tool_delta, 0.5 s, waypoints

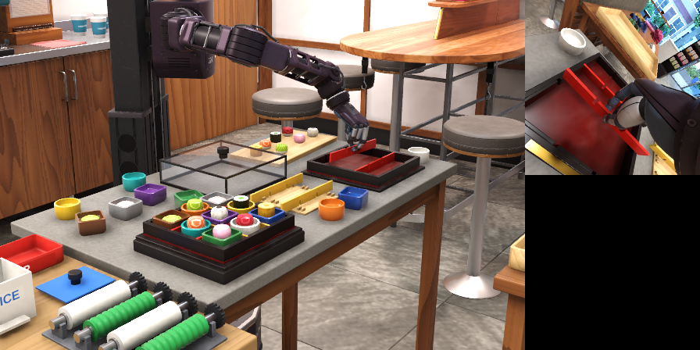R 241 544 1839, -5 100 0, 83 4 -56, 0, tips 12 32 105, 19 45 105, 1 42 104, -8 36 47, -19 35 43. Base. Camera 607, 0 32 95, 100 1 0

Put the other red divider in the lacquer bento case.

R501499506509503492500t497518492i498491496m503491495r500499501l500500500 B500500500
